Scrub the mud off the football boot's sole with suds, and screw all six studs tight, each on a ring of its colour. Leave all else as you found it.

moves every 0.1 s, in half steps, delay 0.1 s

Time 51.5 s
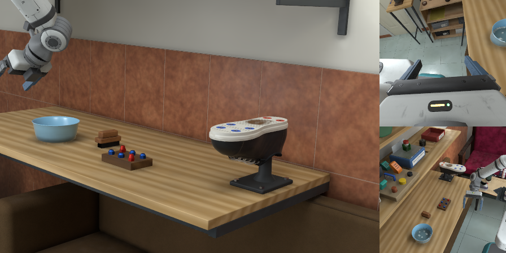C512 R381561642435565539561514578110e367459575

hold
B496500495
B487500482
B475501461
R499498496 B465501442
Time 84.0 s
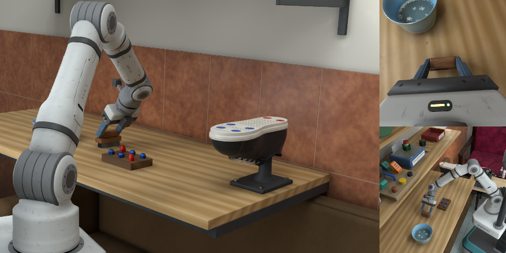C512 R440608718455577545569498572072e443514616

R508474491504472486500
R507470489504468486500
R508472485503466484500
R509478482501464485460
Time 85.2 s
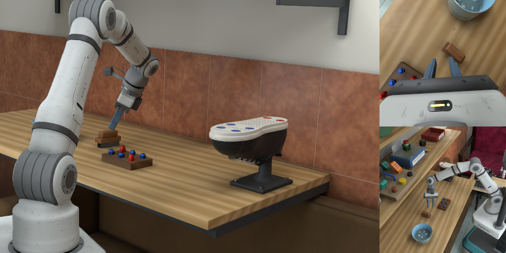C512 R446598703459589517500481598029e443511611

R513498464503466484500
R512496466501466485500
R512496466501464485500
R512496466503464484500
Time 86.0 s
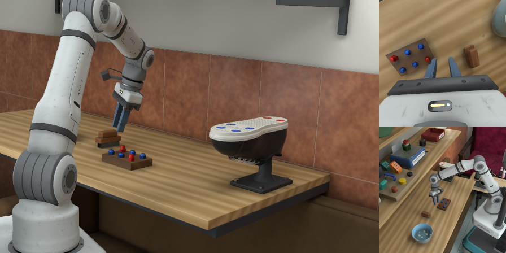C512 R451597688475597503447484584029e440506604

R513500470503466484500
R512504473501464485500
R512508479502464487500
R509514482504466486500
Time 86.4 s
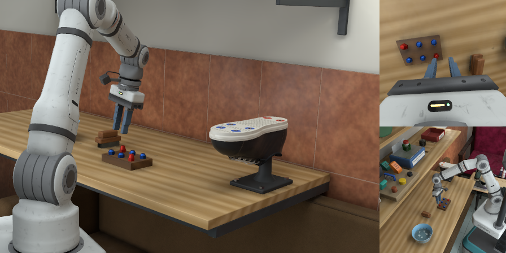C512 R454598683485599500426489567029e438504600

R508518487503466484500
R507520489503466484500
R504522494502470487500
R503520497501478489500
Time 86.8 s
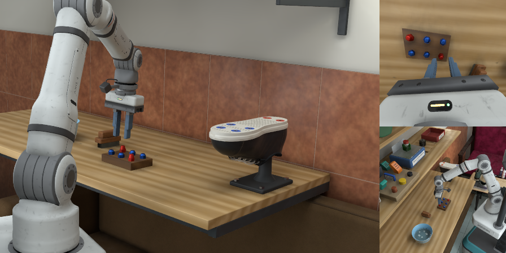C512 R455602680496600500412497547029e436504599

R503514501502486493500
R502508499501492497500
hold
R500500500499498498500
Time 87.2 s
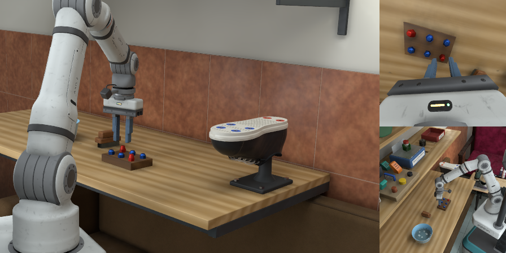C512 R455604680499600500408499540029e436504600

hold
R498500501500500500500
R500500500
hold
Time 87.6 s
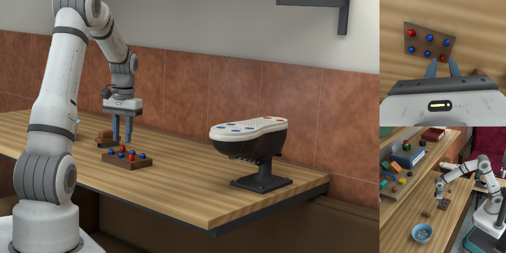C512 R455604680500600500408500540029e435504600

R500502500
R501516502500492500500
R503530503500486500500
R503534503500484500500
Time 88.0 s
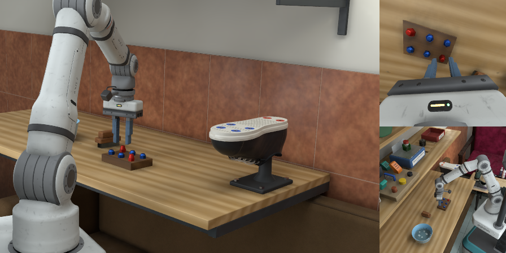C512 R456608681500600500406500535029e436505601

R503528501500486500500
R499518498500490500500
R500510500
R500504500500498500500
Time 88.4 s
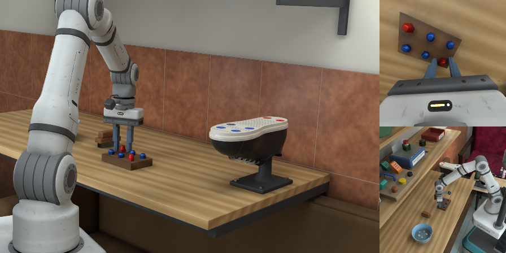C512 R456612681500600500404500528029e437506603

hold
hold
R499498498500500500471
R500500500
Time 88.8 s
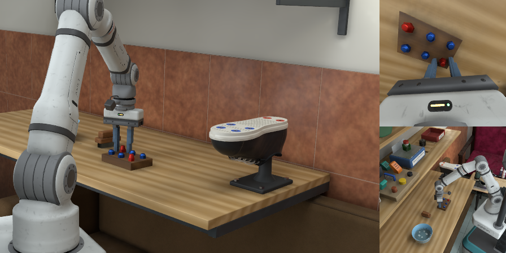C512 R456612681500600500404500528029e437506603

hold
hold
hold
hold
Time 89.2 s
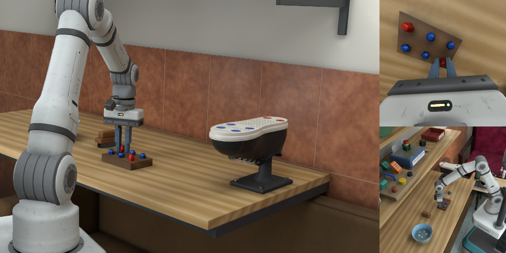C512 R456612681500600500404500528016e437506604

hold
hold
R501474502511494496500
R504446505523490494500
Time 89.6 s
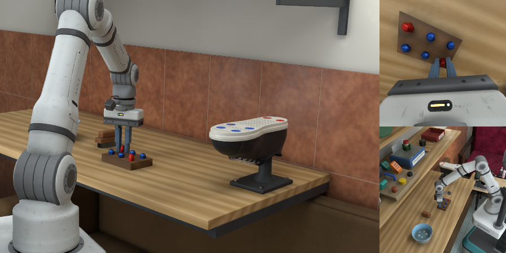C512 R456611681501600502403500526016e436505602

R513424500529488492500
R528422497530486490500
R556432486531486485500
R582444473530488482500
